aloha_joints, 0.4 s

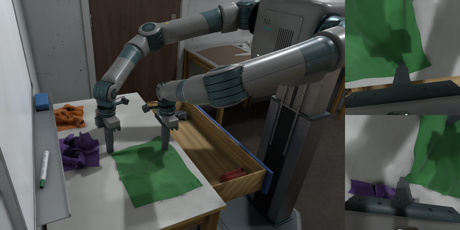R joints 77 20 -106 60 -90 65 -148, 725 -179 794, 0 1 -100, -17 98 1, 0. L joints 79 -1 -114 87 79 -66 93, 509 -108 793, 0 0 -100, 0 -100 0, 0. Torso joints 779. Base. Camera 911 714 1469, -40 -77 -49, -90 44 5
[1.374, -0.026, -1.995, 1.511, 1.373, -1.148, 1.620, 0.00, 1.345, 0.358, -1.858, 1.054, -1.578, 1.143, -2.587, 0.00, 0.779, 0.000, 0.000, 0.000]

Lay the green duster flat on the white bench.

[1.370, -0.027, -1.997, 1.508, 1.376, -1.148, 1.617, 0.00, 1.341, 0.365, -1.856, 1.038, -1.574, 1.144, -2.717, 0.00, 0.779, 0.000, 0.000, 0.000]
